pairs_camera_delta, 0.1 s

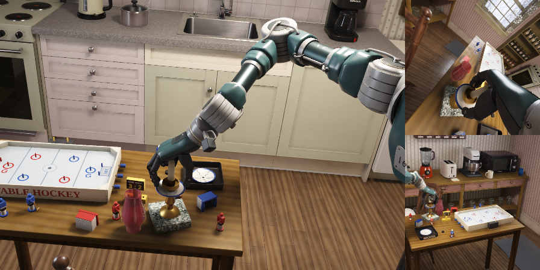R -78 116 1066, -7 86 51, -100 -8 2, 58, tips 15 10 124, 24 83 126, 6 84 125, -9 40 66, -22 39 59. Camera 770, 7 -86 -50

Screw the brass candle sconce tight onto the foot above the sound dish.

position x=-2 y=+0 z=+1 rotation rx=+1.1 ry=-19.1 rz=-10.7 grip=+1 thumb thumb_x=+0 thumb_y=-1 thumb_z=+0 index index_x=+0 index_y=+0 index_z=+0 middle middle_x=+0 middle_y=+1 middle_z=+0 ring ring_x=+0 ring_y=+0 ring_z=+0 little little_x=+0 little_y=+0 little_z=+0
